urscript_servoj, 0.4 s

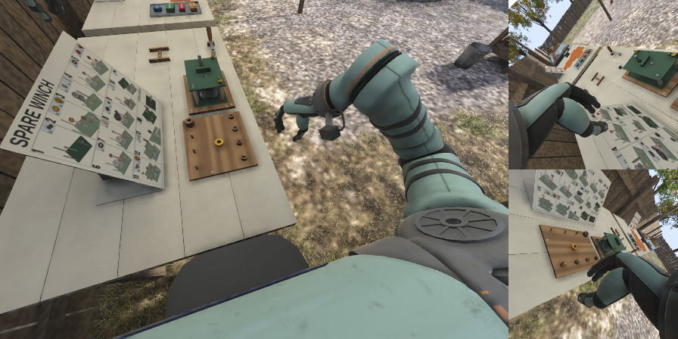R joints 40 57 -7 143 110 -122 79, 379 -193 185, 0 0 -100, 87 50 0, 32, tips 13 17 104, 20 62 105, 6 62 105. L joints 102 54 -57 58 108 -96 47, 669 244 350, 0 0 -100, -99 15 0, 26, tips 13 -20 105, 20 -59 106, 5 -59 106. Torso joints 242. Base. Camera 129 -21 500, 47 -17 -87, -28 -96 4
servoj([0.6961, 0.9978, -0.1232, 2.4908, 1.9263, -2.1292, 1.3731]) # right
rq_move(154) # right
set_thumb([0.013, 0.017, 0.104]) # right
set_index([0.020, 0.062, 0.105]) # right
set_middle([0.006, 0.062, 0.105]) # right
servoj([1.7765, 0.9436, -0.9936, 1.0155, 1.8782, -1.6737, 0.8209]) # left
rq_move(173) # left
set_thumb([0.013, -0.020, 0.105]) # left
set_index([0.020, -0.059, 0.106]) # left
set_middle([0.005, -0.059, 0.106]) # left
set_torso([0.242])
set_base([0.000, 0.000, 0.0000])

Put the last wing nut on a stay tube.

servoj([0.6929, 0.9978, -0.1198, 2.4905, 1.9264, -2.1286, 1.3701]) # right
set_thumb([0.012, 0.017, 0.104]) # right
set_index([0.020, 0.061, 0.105]) # right
set_middle([0.006, 0.061, 0.105]) # right
servoj([1.7774, 0.9424, -0.9943, 1.0155, 1.8777, -1.6741, 0.8221]) # left
set_base([0.000, 0.106, -0.0019])
